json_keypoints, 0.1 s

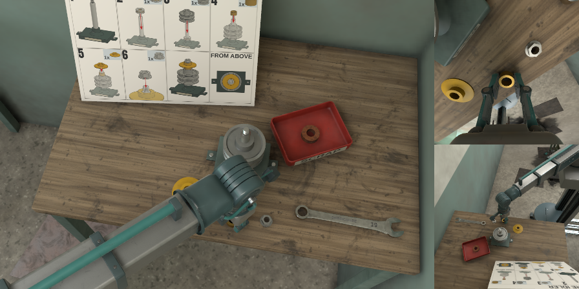R 537 491 18, 0 0 -100, 76 -65 0, 29. Base. Camera 548 203 1008, -7 42 -91, 99 17 0
{"arm": {"points": [536.8, 490.7, 138.3, 518.1, 506.7, 18.4, 555.1, 475.3, 18.2]}, "base": [0.0, 0.0, 0.000]}

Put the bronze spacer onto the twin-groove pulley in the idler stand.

{"arm": {"points": [536.9, 490.8, 144.3, 520.0, 505.1, 24.4, 553.2, 476.9, 24.2]}, "base": [-0.1, 0.0, 0.000]}
